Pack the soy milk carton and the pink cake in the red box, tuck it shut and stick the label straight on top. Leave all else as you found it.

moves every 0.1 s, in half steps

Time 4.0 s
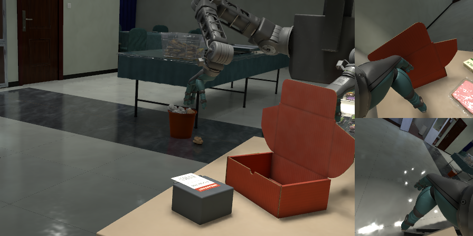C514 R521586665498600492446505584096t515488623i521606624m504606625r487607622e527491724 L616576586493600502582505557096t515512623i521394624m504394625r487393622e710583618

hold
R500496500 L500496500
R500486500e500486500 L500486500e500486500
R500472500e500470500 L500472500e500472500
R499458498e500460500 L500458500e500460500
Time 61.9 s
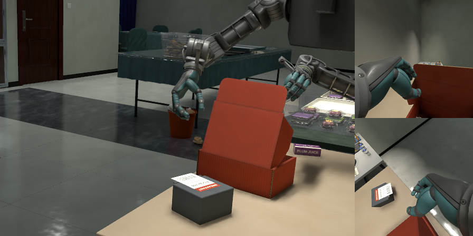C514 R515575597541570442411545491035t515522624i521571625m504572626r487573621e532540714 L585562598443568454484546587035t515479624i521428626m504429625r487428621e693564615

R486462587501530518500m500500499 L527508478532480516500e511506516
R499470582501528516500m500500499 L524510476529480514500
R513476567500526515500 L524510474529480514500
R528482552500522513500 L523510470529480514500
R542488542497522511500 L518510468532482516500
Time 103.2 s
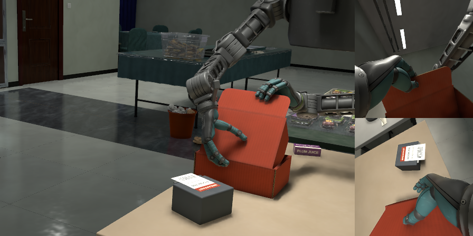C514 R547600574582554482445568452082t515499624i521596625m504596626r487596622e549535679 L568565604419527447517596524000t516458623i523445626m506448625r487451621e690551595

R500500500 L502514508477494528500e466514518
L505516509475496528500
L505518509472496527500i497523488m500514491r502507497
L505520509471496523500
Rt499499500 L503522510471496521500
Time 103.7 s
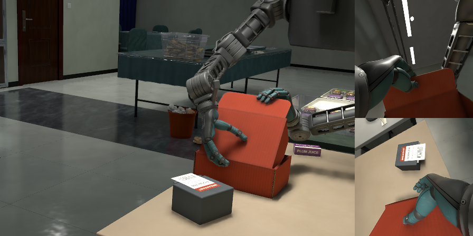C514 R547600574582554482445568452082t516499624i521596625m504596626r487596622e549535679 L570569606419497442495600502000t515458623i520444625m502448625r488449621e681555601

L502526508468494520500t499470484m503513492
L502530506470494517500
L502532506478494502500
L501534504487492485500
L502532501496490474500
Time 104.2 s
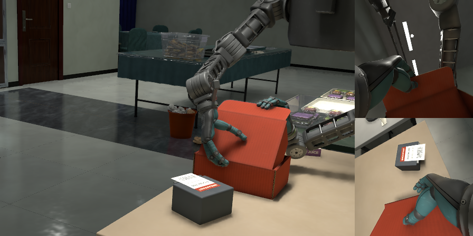C514 R546600574582554482445568452083t515498624i521596625m504596626r488598622e549535679 L570575608422481441491598480000t514458623i520445625m501448625r488449622e675557606

L500530500504488470500
Rr499496500 L499532498509486468500
Rr498493501 L498534499512486469500
Rr497491501 L499526498508490479500
Rr497490502
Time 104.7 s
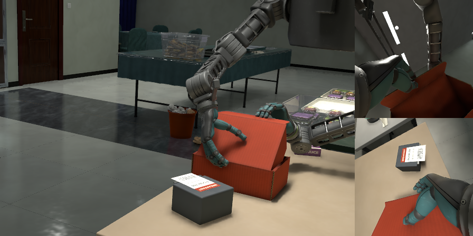C514 R546600574582554482445567451083t515498624i521596625m504596626r490602620e549535679 L570582609426501433515598485000t514459623i520446625m501449625r488451621e681558606

Rr497489502
Rr497488502
Rr497487502
Rr496487501 L497508488500496500500
Rr496486501 L494512485496494501500
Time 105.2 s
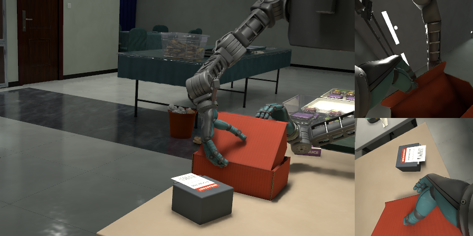C514 R546600574582554482445567450083t515498624i521596625m504596626r488599621e549535679 L570583608427501432516597484000t514459624i520447624m501449624r488451621e681558606

Rr497486501 L491514484496494501500
Rr498486501 L491514484498494501500t499468483i500520490m504514492r501505497
L491514482500494500500
Rr498485501 L491516484501494498500
L494514485
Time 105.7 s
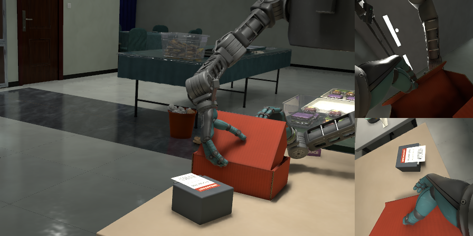C514 R546600574582554482445567450083t516498624i521596625m504596626r487599621e549535679 L569585606429497430514597481000t514460624i520447624m502447625r489450621e677559608

Rt499500500r498484502
L497508488505498496500i500519491m503516491
Rr499483502
Rt499501500 L495510491507498496500t499475489i500515494m502513494r500504498
Rr499483501 L495514491516500499500t499491497i500505498m500505498r500502499
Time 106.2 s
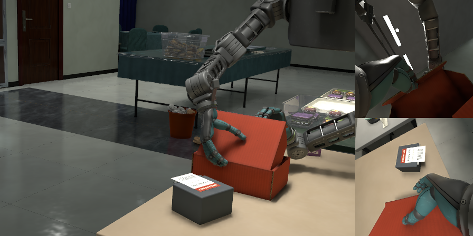C514 R546600574582554482445567450083t516498624i521596625m504596626r487598622e549535679 L569585606429497429514597482000t514461624i520446624m502446625r488449621e677560609

R507504508t498501500r499482501 L497516490528500502500t500501500i500499500m499499500r500499500
R507504508504502499500 L499518490534500502500t501502500i500497500m500498500r500498500
R507506508 L498518492534500502500t501502499i500494500m499497499r500496500
Rr499483500 L496516493535502504500t502502499i500490501m500494499r500494500
R506504507r500484500 L496514493535502504500t503500498m502495499r501492498
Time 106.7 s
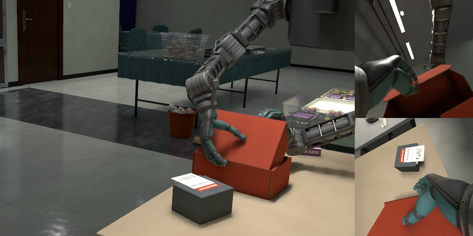C514 R545600574582555481444567451083t516498624i521596625m504596626r486594622e549536679 L569589605429510431508599506019t513471625i520439625m501437625r487438623e678561612

R508502506502500499500t497502500 L496516495529498500500t504505498i501491501m502491499r501492498
R507502504500498500500t497502500r501487500 L497518497523496493500m502492499r501491498
R507502502501498502500r501489500 L496518499521494487500t503504499m502494500r500493498
R507502502501498502500r501492500 L498516499521494487500t500507500i500493500m503492500r500490498
R505502503499498502500r502495500 L498514499521496487500t499506501m502493500r499493500e508500498
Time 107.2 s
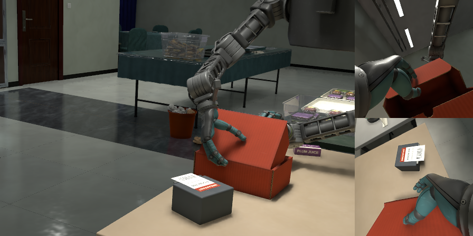C514 R546600575581556482444566450082t515499624i521596625m504596626r486588622e548536680 L569593605434527431514596525037t516478623i521429625m505424624r488424620e680563614

R506502505499496502500r502497500 L500514500521496486500t499504501r499498502
R505504503499496502500r501498500 L498512499523496485500t499501501m501499501r499502502
R505504503499496502500t497500500r501500500e493496506 L498514499523496485500t499505500i500494500m500496501r500498501
R506504505497498503500r500501500e490502509 L498516499526496482500m500497501
R506504505497498503500r500503500 L497516497528496481500t500506500i500493500m500496501r500495500
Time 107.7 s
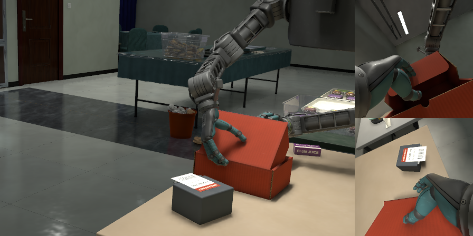C514 R547600575580558483443563447080t516500625i521596625m504596626r488589622e547536682 L569597606442549435524587543050t515485624i521422625m506417624r488420621e682563614

R506504505497498503500t497499500r500503500 L499516498530498481500m499498501r500497500
R506506505495498506500t497498500r499504500 L499514496526498482500
R506506507493498506500r499504500 L499514496521498486500m499499501
R506506507493496506500t496497499r499504500 L498514499516500491500m498499501
Rt496496499 L500512500511500495500
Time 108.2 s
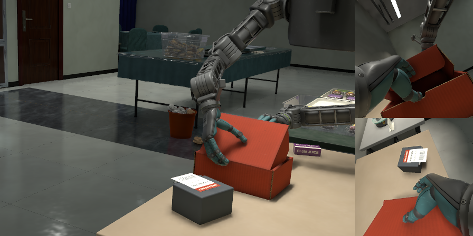C514 R547600576578560482442558443079t517501625i521596625m504596626r487595622e546538685 L569601606449566444533575558055t515487624i521419625m505417625r488418621e684564615

Rt495495499 Lm499499501
R504506505t494495499 L499502496
Rt494494499
Rt493494498 Lm499500500
R504506505499500502500 L501502498
R506508507495498506500 L507510504503504495500
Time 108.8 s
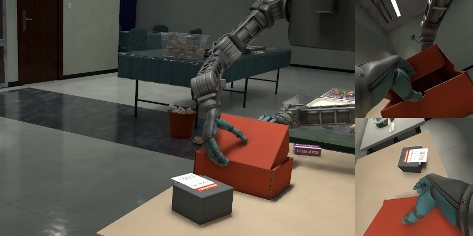C514 R547601576578560482442558443081t517499625i521596625m504596626r487596622e545539686 L569601606450566445533574559054t515488624i521419625m504418626r488418621e684564615

R507510508491494511500t493495498 L516520512504506493500
R509510510487494514500 L519528515504504493500
R508512512486494515500t492497499 L515530516505500494500
R508514514486494515500 L508532514505498494500e498502507
R508514512486492515500 L506532513505500496500
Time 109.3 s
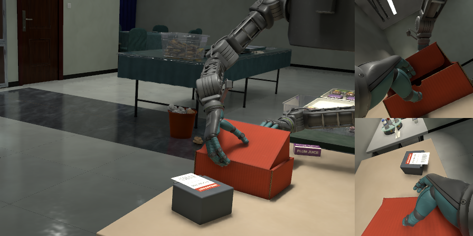C514 R548602577572566478438545436085t515496624i521596625m504596626r487596622e544542692 L573608610452570447538571560054t515488624i521419625m504419625r488418621e686565616

Rt493500499 L504522505
R504508505497498505500
Rt493500499 Lm500497500
Rt494501500
Rt494501500
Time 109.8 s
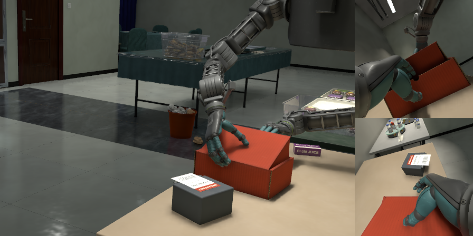C514 R549602578569568476438540433084t514496624i521596625m504596626r487596622e544543694 L574611611452571448538570560053t515488624i521419625m504420625r488418621e686565617

R502508506499498502500 L501498502m500496500
R505510509492498507500t494502500 L510496514502498499500
R508512512486496510500 L522492527502498501500m501495501
R510516514485494513500t494503500 L529486535505496503500
R509516510486494515500 L531478533
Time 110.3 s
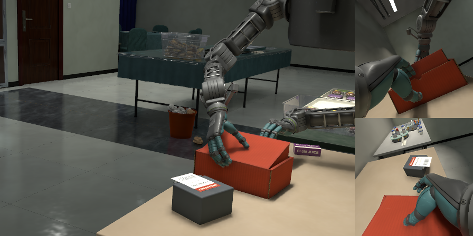C514 R550604579566570473437530428084t513497624i521596625m504596626r487596622e543545698 L578609616453571448536569562055t515488624i521419625m504416626r488418621e689566619

R506516507486496517500t496503500 L521460521502498501500m500501500
R506518507489496518500t497503500 L513444509501498502500m500503499e513496488
R506520505492494515500 L508434498501498502500e509494483
R503518503495494512500t498503500 L505432496502498501500e508494485
R503518503497496509500t498503500 L505434496502498501500e509494487
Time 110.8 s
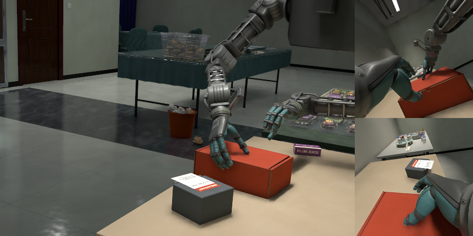C514 R551607580559575470437518424083t513497624i521596625m504596626r487596622e544548701 L581595618453572448534569564054t515488624i521419625m504418625r488418621e693565617

R503520503498498509500t498504501 L505440496501498502500e505494490
R503518503500498506500t498504501 L504460499e502496493
hold
Rt496506501
hold
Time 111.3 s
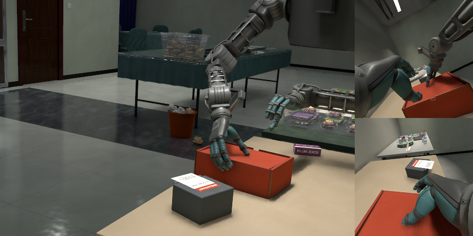C514 R551608580557577470438516423085t516496624i521596625m504596626r487596622e544548701 L581587617453571448533569564054t515488624i521419625m504418625r488418621e694564615

Rt495507500
L502500499
Rt495507500
Rt494508500
hold
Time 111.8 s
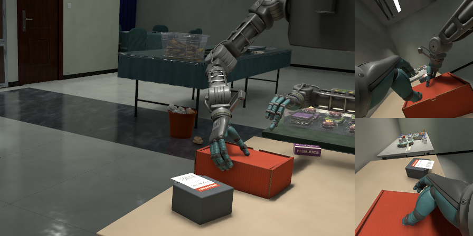C514 R551608580557577470438516423084t516496624i521596625m504596626r487596622e544548701 L582587617453571448533569564054t515488624i521419625m504418625r488418621e694564615

hold
Rt494509501
hold
Rt493510501
hold
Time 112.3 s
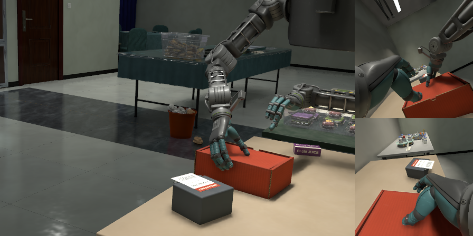C514 R551608580557577470438516423084t516497624i521596625m504596626r487596622e544548701 L582587617453571448533569564054t515488624i521419625m504418625r488418621e694564615

hold
Rt493510501
Rt493511501
hold
hold
Rt492511500
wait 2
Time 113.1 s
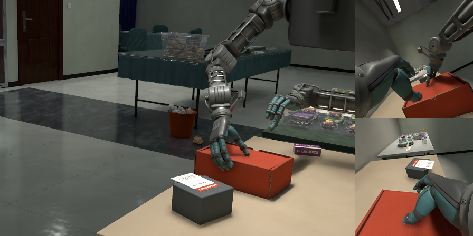C514 R551608580557577470438516423082t516499624i521596625m504596626r487596622e544548701 L582587617453571448533569564054t515488624i521419625m504418625r488418621e694564615

R501512504
hold
Rt491510500
hold
hold
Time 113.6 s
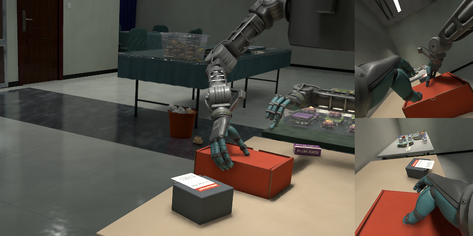C514 R551608580557577470438516423082t516499624i521596625m504596626r487596622e544548701 L582587617453571448533569564054t515488624i521419625m504418625r488418621e694564615

R496492501
R490470501t491509500
R474446510
R461434522t499501500
R453430533t506493500
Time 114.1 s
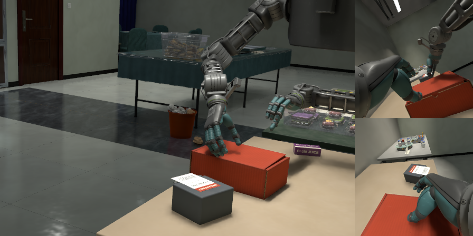C514 R545597583556577470438515423073t507507624i521596625m504596626r487596622e540545705 L582587617453571448533569564054t515488624i521419625m504418625r488418621e694564615

R456436536t507492500
R471458523t506492500e472480527
R490484509t503496500
R500498500
hold
